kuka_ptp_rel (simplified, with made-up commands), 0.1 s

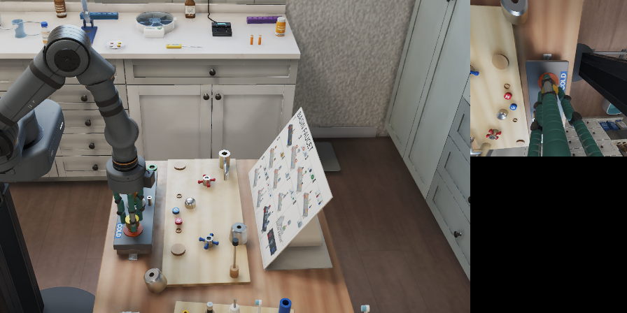R joints 85 -91 38 128 -4 16 49, 367 -127 87, 0 0 -100, -73 -68 0, 35. Torso joints 866. Base. Camera 532 -1168 1093, 9 79 -60, 100 -8 4

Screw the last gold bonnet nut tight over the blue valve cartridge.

PTP_REL {A1 0.30, A2 -0.30, A3 0.08, A4 -0.23, A5 -0.04, A6 0.17, A7 10.99}
GRIP(25.4)
